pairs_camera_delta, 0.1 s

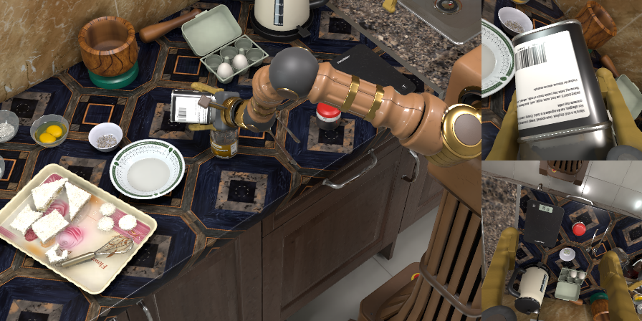R 359 -355 1715, 3 61 79, -79 49 -36, 100. L -102 -127 1901, -68 -14 72, 7 -99 -13, 81. Camera 1570, -2 -62 -79

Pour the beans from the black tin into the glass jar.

R: position x=+0 y=+0 z=+0 rotation rx=+0.0 ry=-0.1 rz=+0.1 | L: position x=+4 y=-1 z=-3 rotation rx=+0.4 ry=-4.0 rz=+3.1 grip=-15
